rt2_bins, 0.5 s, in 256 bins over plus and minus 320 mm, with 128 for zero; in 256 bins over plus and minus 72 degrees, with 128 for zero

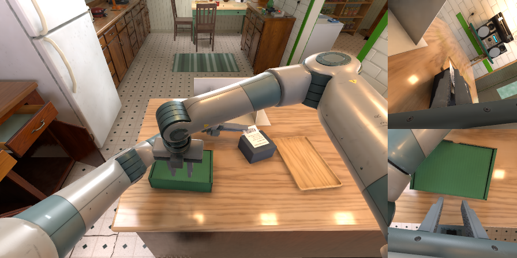R 450 66 151, 13 0 -99, -2 -100 -1, 42. L 738 -190 89, 11 -98 -15, -40 -18 90, 9. Base. Camera 139 6 660, 71 5 -70, 7 -100 0

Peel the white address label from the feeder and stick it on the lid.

0 128 128 128 128 128 128 172 128 128 138 128 128 128 255 128 128 128
